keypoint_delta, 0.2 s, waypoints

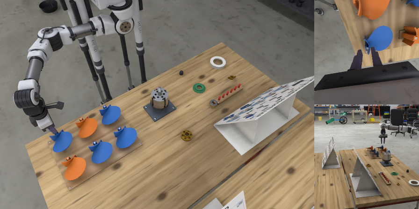R -473 840 462, 1 100 1, 57 0 -82, 26. Base. Camera 952, -1 82 57, 100 1 0

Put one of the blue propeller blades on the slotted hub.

R496509498499500498498500498 B500500500
